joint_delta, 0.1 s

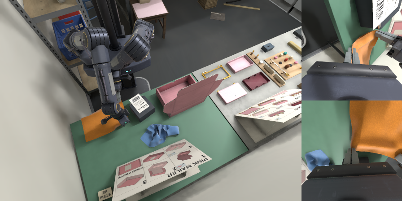R joints -45 71 -45 84 47 49 54, 514 5 859, -1 19 -98, -92 -40 -7, 2. L joints -21 68 26 129 54 -70 56, 364 -29 859, 64 -6 -77, 77 -7 64, 2. Torso joints 562. Base. Camera 857 116 1754, -45 6 -89, 19 98 -3

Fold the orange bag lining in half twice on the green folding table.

R488471500522468481424498 L468463498491554529348503 B500500500
